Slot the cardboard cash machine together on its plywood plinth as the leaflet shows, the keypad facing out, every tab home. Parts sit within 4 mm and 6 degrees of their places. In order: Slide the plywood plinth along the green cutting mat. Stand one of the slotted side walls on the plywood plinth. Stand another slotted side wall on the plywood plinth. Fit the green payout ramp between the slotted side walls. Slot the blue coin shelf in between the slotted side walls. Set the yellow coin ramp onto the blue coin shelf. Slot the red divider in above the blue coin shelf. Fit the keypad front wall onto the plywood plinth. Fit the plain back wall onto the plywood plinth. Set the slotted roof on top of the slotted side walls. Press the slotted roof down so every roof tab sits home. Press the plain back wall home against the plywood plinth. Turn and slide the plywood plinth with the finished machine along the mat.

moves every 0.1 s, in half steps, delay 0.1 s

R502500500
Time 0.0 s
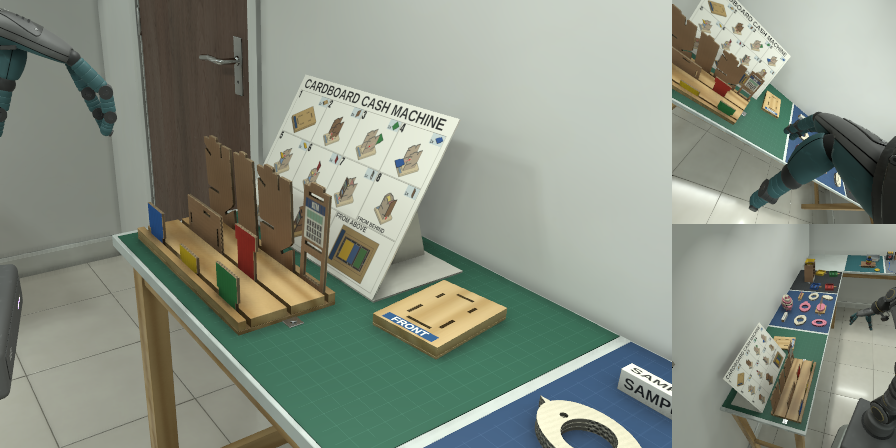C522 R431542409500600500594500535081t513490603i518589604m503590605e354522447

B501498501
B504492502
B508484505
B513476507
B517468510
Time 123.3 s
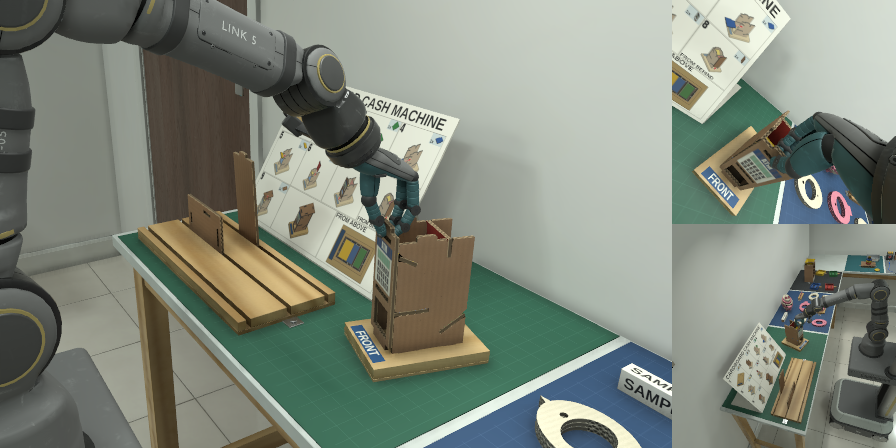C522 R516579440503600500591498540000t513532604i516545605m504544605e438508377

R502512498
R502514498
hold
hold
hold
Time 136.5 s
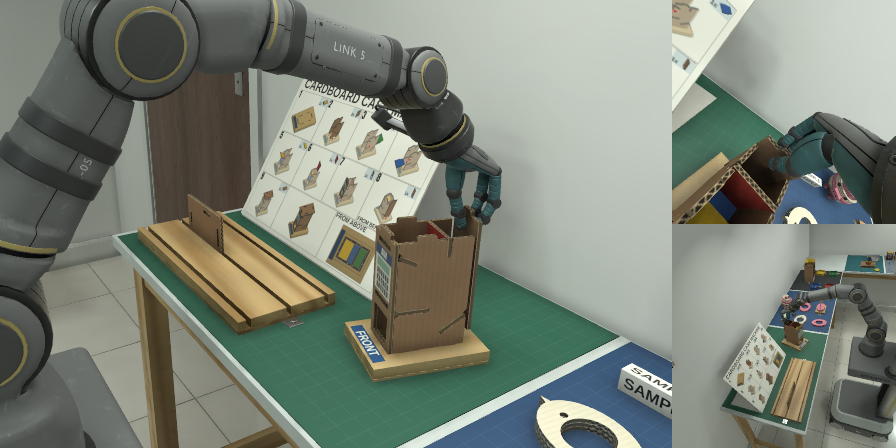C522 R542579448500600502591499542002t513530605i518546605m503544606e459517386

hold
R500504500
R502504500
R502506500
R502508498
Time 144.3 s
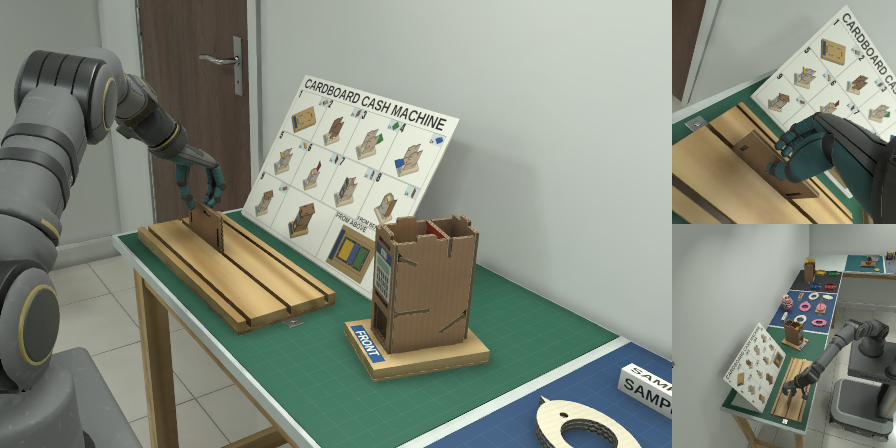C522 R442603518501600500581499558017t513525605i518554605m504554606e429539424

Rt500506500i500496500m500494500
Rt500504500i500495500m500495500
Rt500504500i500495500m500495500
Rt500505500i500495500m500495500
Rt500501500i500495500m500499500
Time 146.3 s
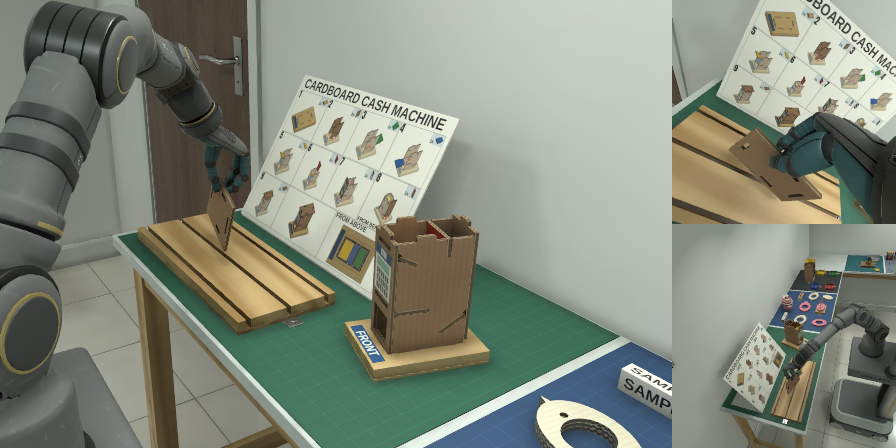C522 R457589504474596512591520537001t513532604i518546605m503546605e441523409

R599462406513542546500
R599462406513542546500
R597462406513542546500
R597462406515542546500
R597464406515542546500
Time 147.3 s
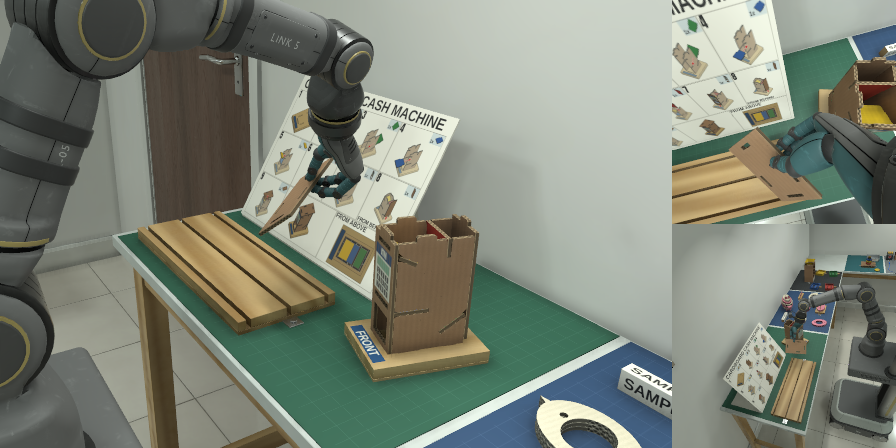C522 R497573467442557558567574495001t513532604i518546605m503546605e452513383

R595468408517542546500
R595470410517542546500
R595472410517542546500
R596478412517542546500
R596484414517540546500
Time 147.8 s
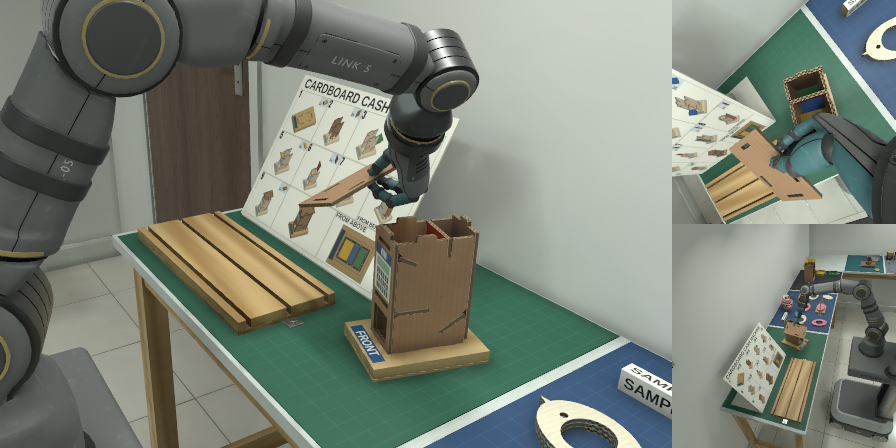C522 R517566449449529581536593489001t513532604i518546605m503546605e460516377

R589500423517538542500
R581516439516534538500
R563534457514528534500
R547546475511524527500
R530548487508516519500
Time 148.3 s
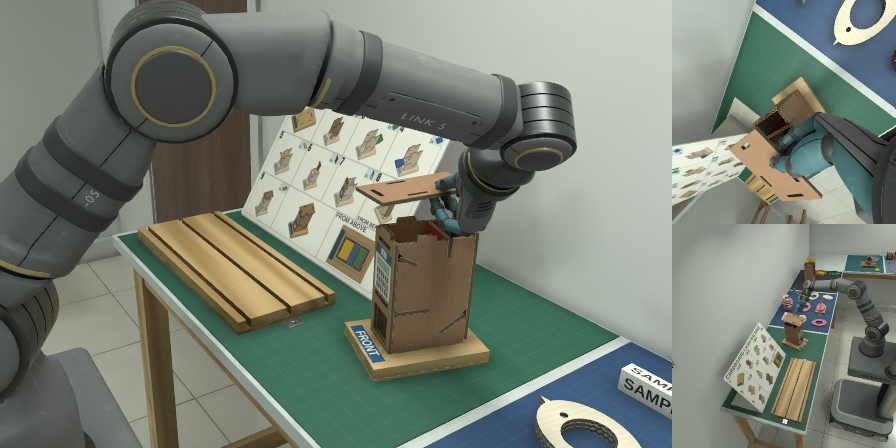C522 R534569437465508593507600494001t513532604i518546605m503546605e472523373

R515542496505512511500
R506528497
R502514498500502502500
hold
hold
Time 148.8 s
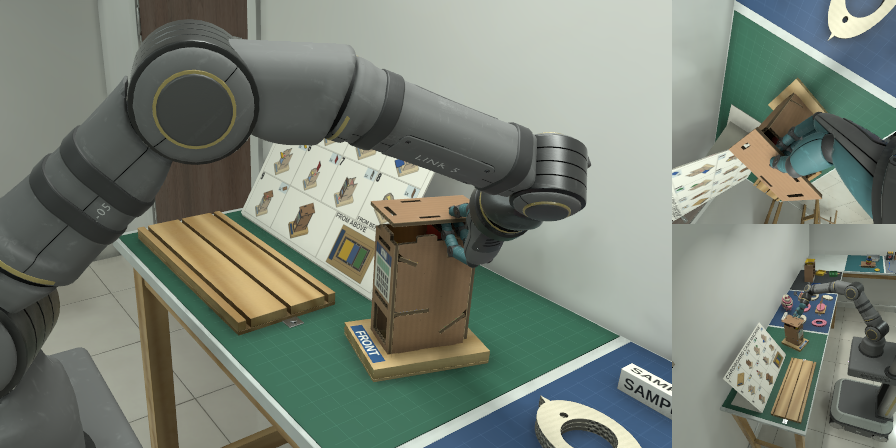C522 R536574436469504595501600496001t513532604i518546605m503546605e474525373

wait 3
R500500502
hold
R498500502
hold
hold
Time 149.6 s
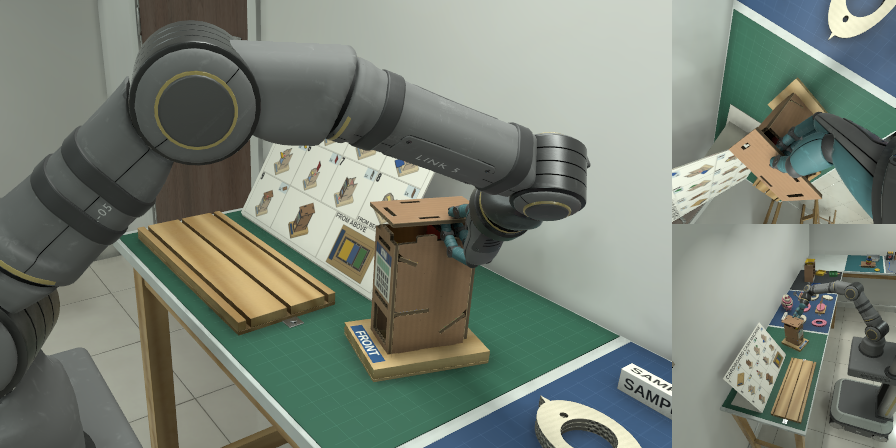C522 R536574436469504595501600496001t513532604i518546605m503546605e474525373

hold
R500502500492500495500
R498502502485498492500
R498502504479498490500
R498502504479498492500
R500504502485500494500
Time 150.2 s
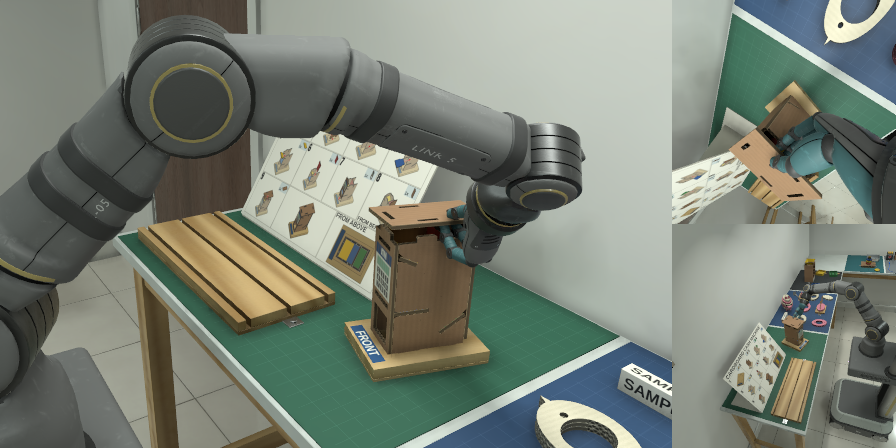C522 R535575437469513594506599488001t513532604i518546605m503546605e472524375

hold
R502504500
R500504500
R500506500
hold
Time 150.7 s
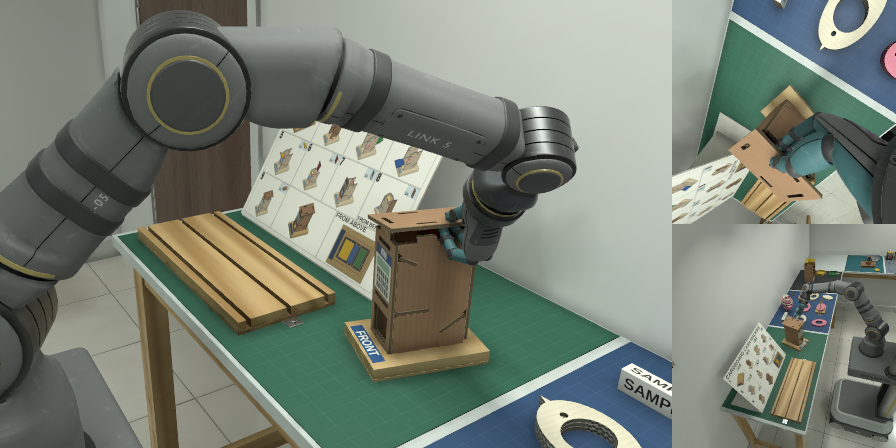C522 R535576437469519593507598483001t513532604i518546605m503546605e472524375

hold
R500502500
hold
hold
hold
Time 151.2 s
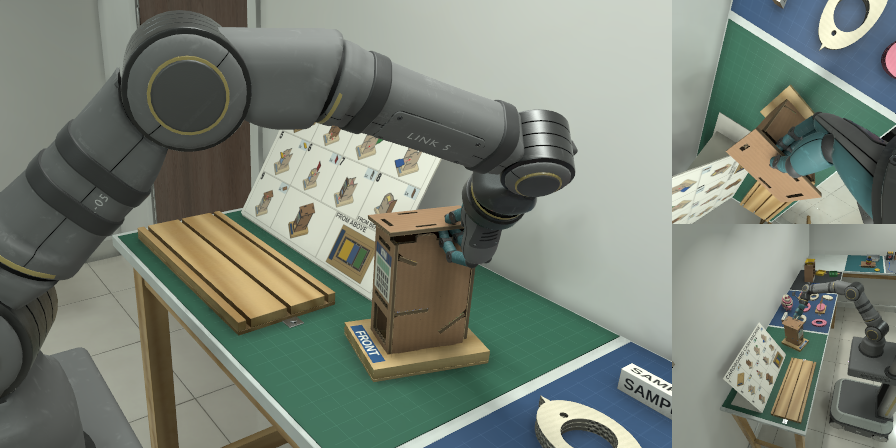C522 R535577437469519593507598483001t513532604i518546605m503546605e472524375

R502498500t500506498i499496498
Rt500502500i500499500m500499500
Rt500499500i500501500m500501500
R500498498t500499500i500501500m500502500
R500498496t500498500i500502500m500502500
R501498494t500498500i500503500m500503500
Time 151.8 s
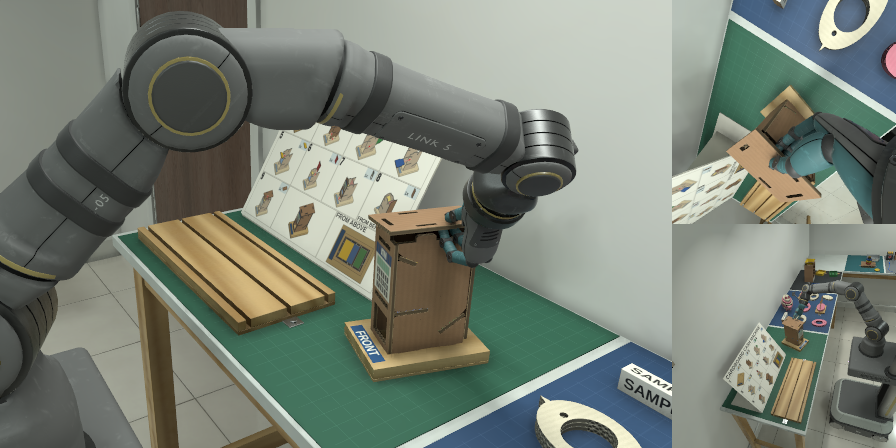C522 R535577437469519593507598483004t512530605i518547605m503548605e472524375

R503498490t500497500i500503500m500503500
R505500489i500503500m500503500
R506502485
R506504483
R506504479
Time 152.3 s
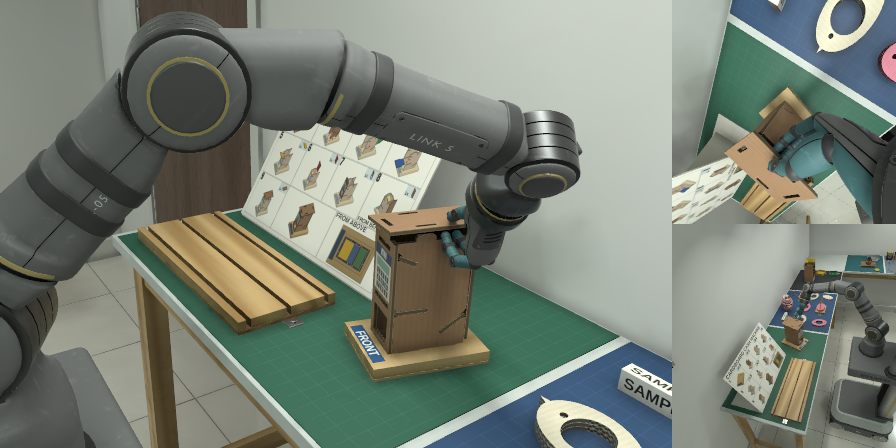C522 R536577435469519593507598483011t512527605i518551605m503551606e472524375

R507500477t501504500i500497500m500496500
R507494475496500498500t501507500i500495500m500494500
R504484478491502495500i500494500
R499470490479502488500t500506500i500494500m500494500
R491454507470504483500i500495500m500497500
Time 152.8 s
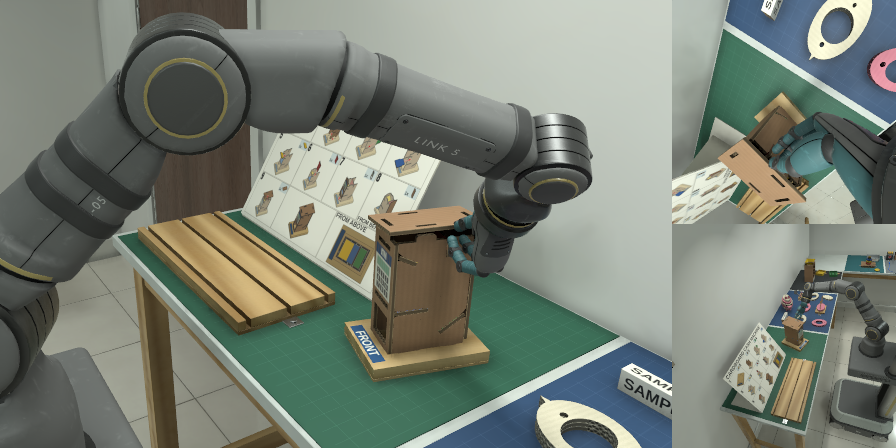C522 R537576430470522593509598480001t513533605i518547606m503546606e471523374

R483444524458506475500t500506498i499496499m500497499
R478442538451510472500t501507498i499495498m500497499
R473450545445512468500
R468460549443514466500t501505499
R465480542443516466500
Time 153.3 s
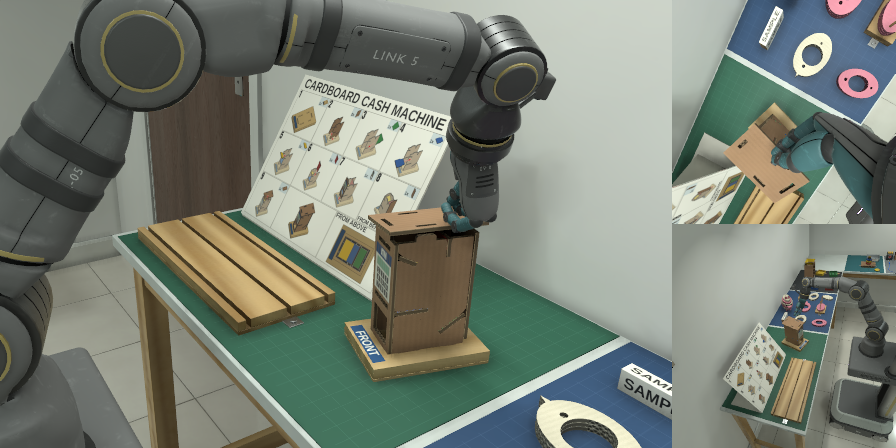C522 R534566435482555582524583449000t512536605i518544606m503542605e459516381

R462498536445516466500t501504499i500497499
R465512526451516468500
R470518519457514471500
R479518512462512476500
R485518508468510480500
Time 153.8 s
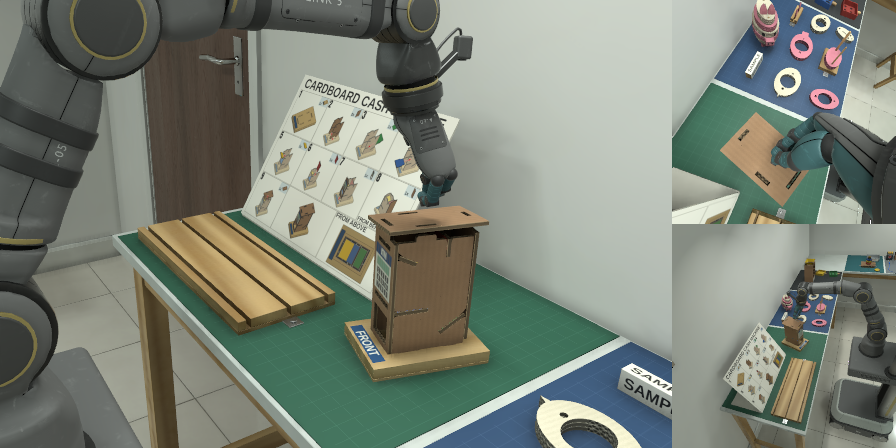C522 R527568441507582557533552421000t512536605i518544606m503542605e451514387

R491520505477508487500
R494518503485504492500t500503498i500497499
R498512502
R500506500
Rt501505499i499496499
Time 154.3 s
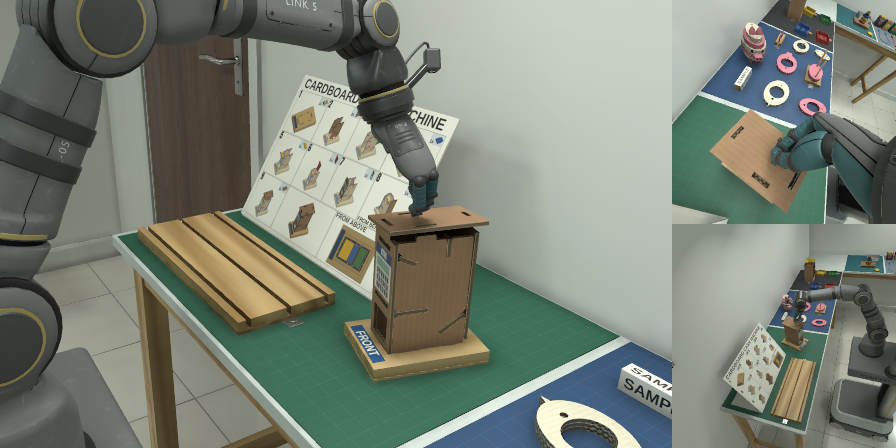C522 R525571442516588544533537413000t512536604i518544606m503542605e450514390

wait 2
Rt501504499
Rt501503499i500497499
hold
Ri500498499
Ri500498499
hold
Ri500497499
hold
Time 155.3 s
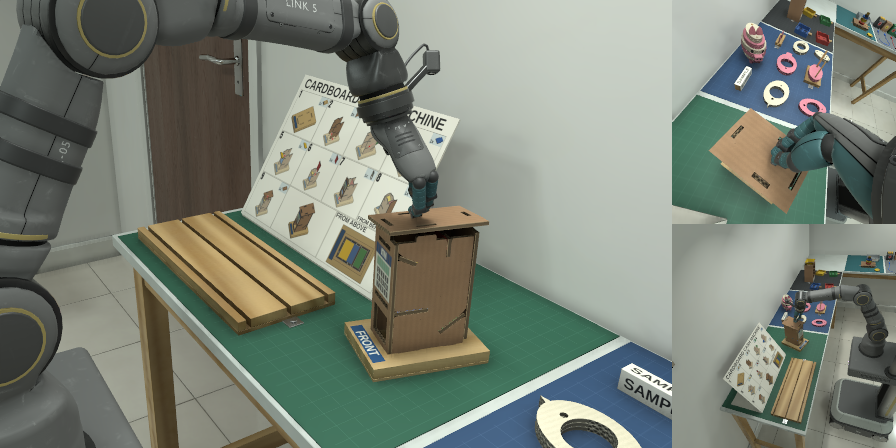C522 R526572442516588544533538413000t512536605i518544606m503542605e450514390

Rt500504499
hold
Rt501504499i499496499
Ri499497499
Rt501503499
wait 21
Ri500498499
hold
hold
Ri500497499
hold
hold
hold
hold
hold
hold
hold
hold
hold
hold
hold
hold
hold
hold
Ri499497499
hold
hold
hold
hold
hold
hold
R500500500
R497502506
R495504511
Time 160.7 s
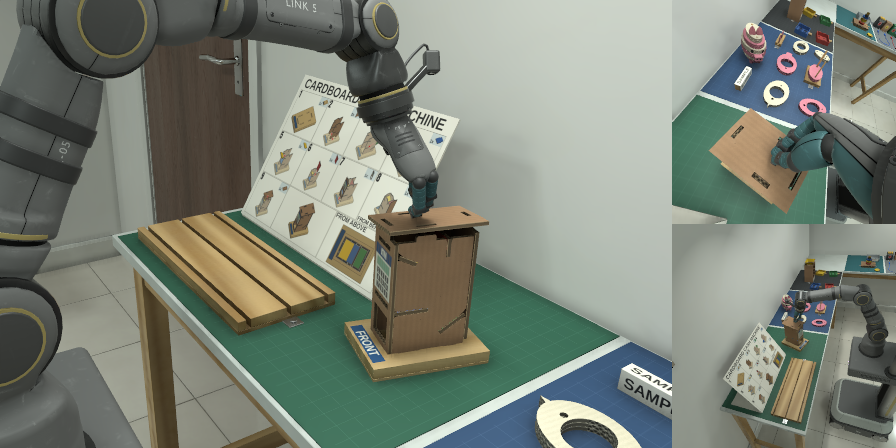C522 R525572442516588544533538413000t512536605i518544606m503542605e450514390

R494506517
R496508518
R496508516
R497506510
R499506506
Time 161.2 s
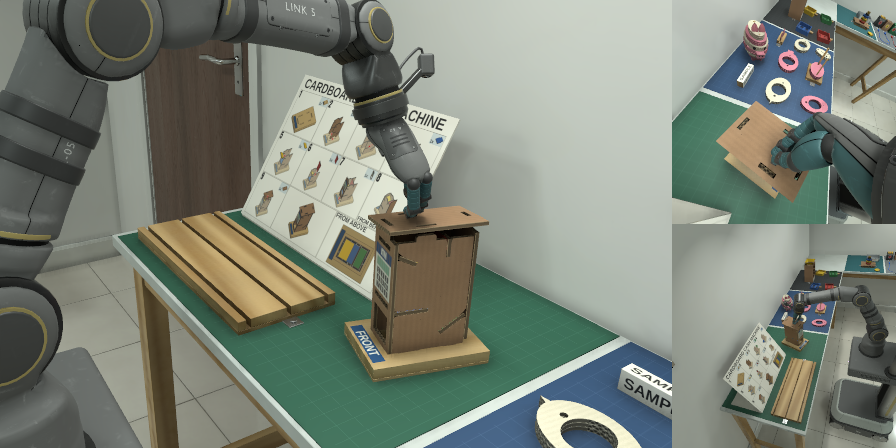C522 R524573445516588544533538413000t512536605i518544606m503542605e450515391

R500506502
R502506500
R502504498
R502504496
R503504494
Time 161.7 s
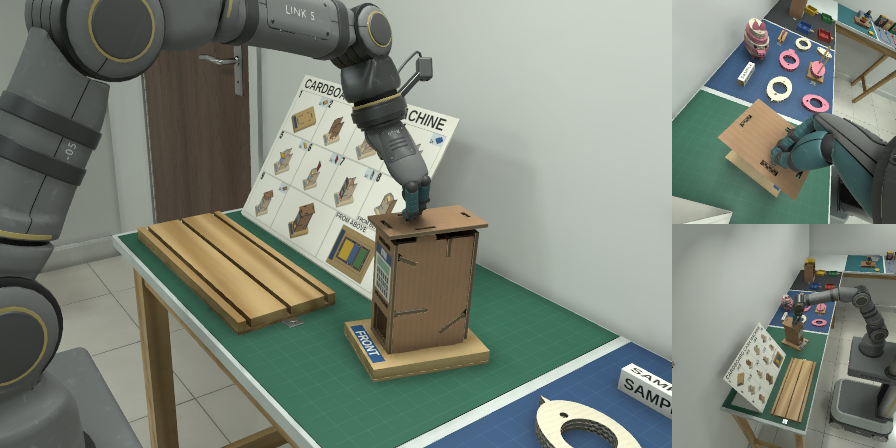C522 R524574446516588544533538414000t512536605i518544606m503542605e451515392

hold
R503502494
hold
hold
hold
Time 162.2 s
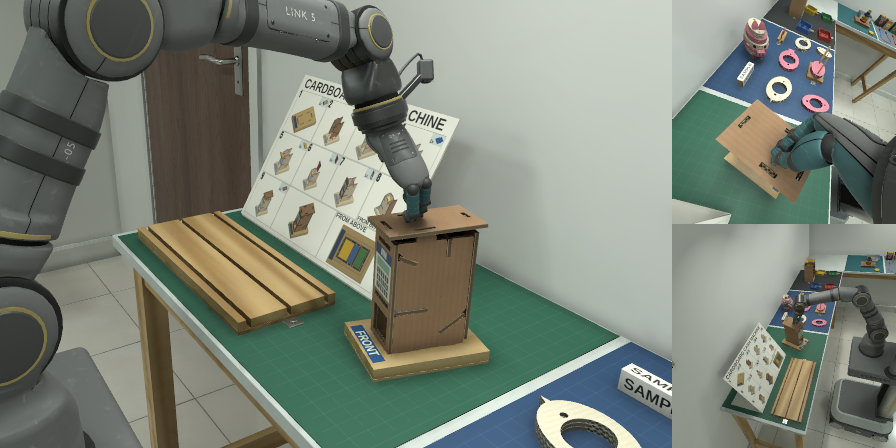C522 R524575445516588544533538413000t512536605i518544606m503541605e451515391

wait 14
Rt500503498
hold
Ri500497499
Rt500504499
R502502498
R502502496
R503502494t501505499
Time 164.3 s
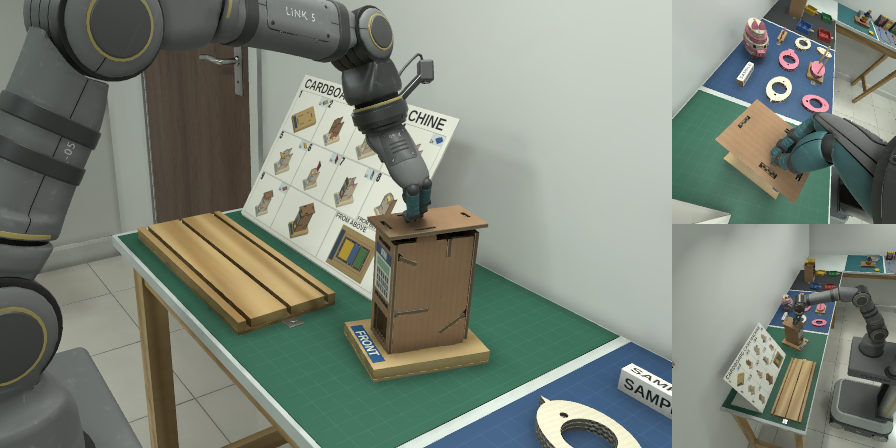C522 R524575445516588544533538413000t512536604i518543606m503540604e451515391

R503502494
R503502494
Rt500504499
Rt500503499
hold
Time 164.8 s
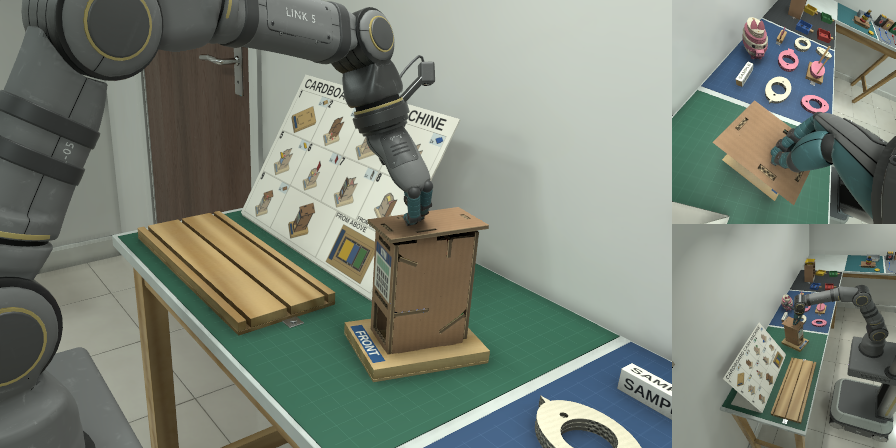C522 R525575444516588544533538413000t512536605i518544606m503541605e450515391

hold
hold
hold
hold
hold
hold
hold
hold
hold
hold
hold
hold
hold
hold
hold
Rt501504499
hold
hold
hold
Rt500503499
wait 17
Rt501504499
hold
Ri499497499
hold
Rt500503499
Ri500497499
hold
hold
hold
hold
hold
hold
Rt501504499
hold
hold
Ri499497499
R502496498
R502492498
R510488497t500503499
R519488494i500497499
R527494489
R530498487
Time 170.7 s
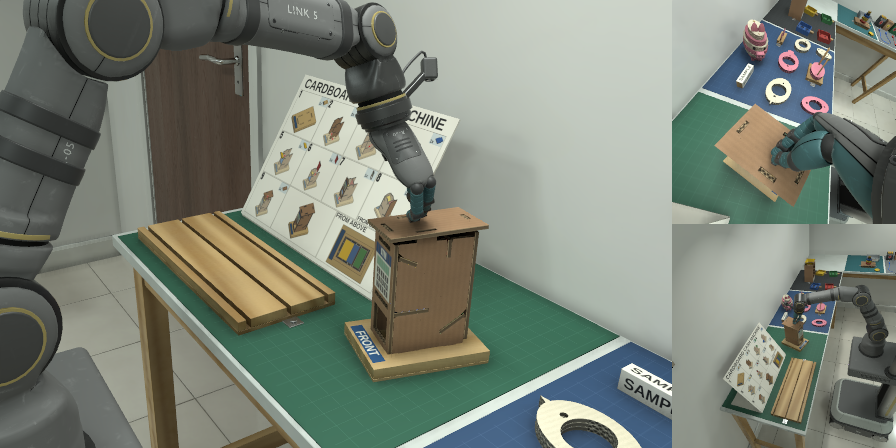C522 R526573443516588544533538413000t512536605i518544606m503542605e451515391

R523504490
R515506494
R506508497
R502508498
R502508498
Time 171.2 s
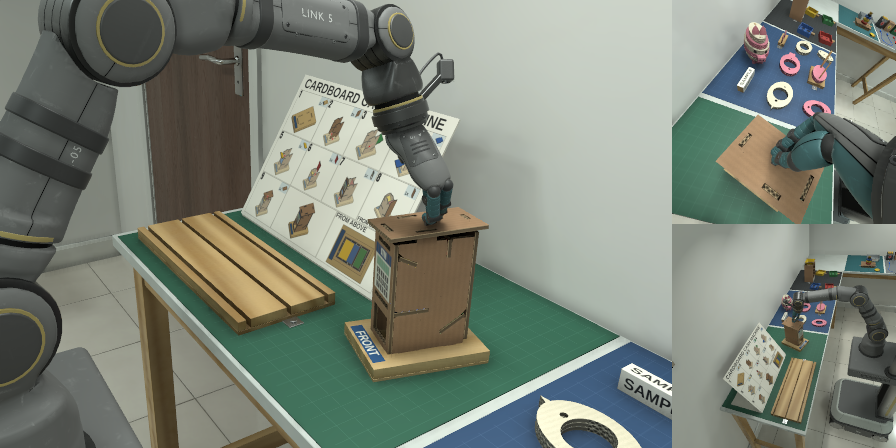C522 R530574442516588544533538413000t512536605i518544606m503542605e453516392

R500508498
R502510498
R502508498
R502508500
R502508500
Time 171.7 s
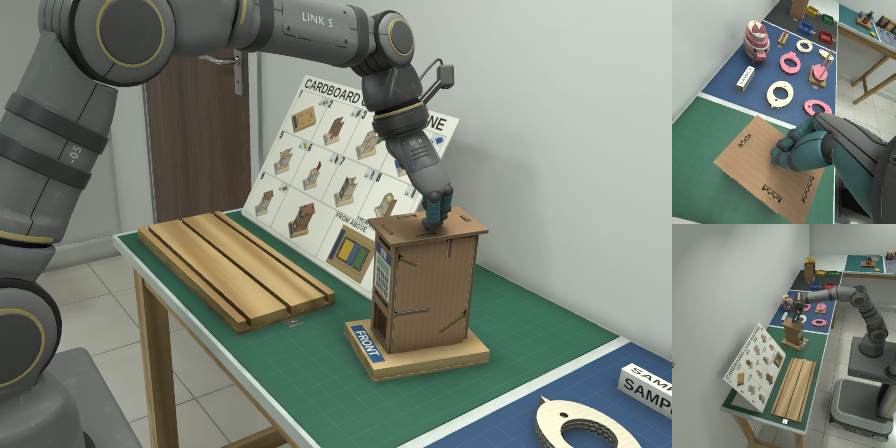C522 R530576442516588544533538414000t512536605i518544606m503541605e453516392

R500508500t501504499
R500506500
R500496502
R500484504t500503499
R500478504
